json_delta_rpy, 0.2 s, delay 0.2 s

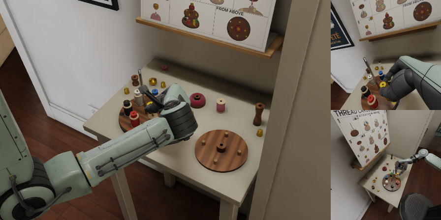R 463 139 112, -16 73 -67, 98 18 -4, 6, tips 20 38 149, 22 72 151, 9 54 76, -14 52 68. Camera 41 -454 800, 44 56 -70, 73 -67 -8

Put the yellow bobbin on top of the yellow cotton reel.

{"arm": {"position": {"x": 0.1, "y": 0.3, "z": -2.6}, "grip": 0.00, "middle": {"middle_x": -1.0, "middle_y": -0.2, "middle_z": 1.3}, "ring": {"ring_x": 0.0, "ring_y": 0.0, "ring_z": 1.6}}}
